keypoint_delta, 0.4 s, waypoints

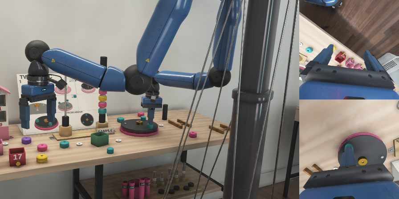R 29 446 1562, 0 100 1, -97 0 -24, 0. L -343 314 1031, 0 100 0, -51 0 -86, 94. Base. Camera 1273, 1 21 98, 100 -6 0

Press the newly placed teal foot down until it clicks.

R498502502515500504485500496 L497501503501499500501500500 B501500501
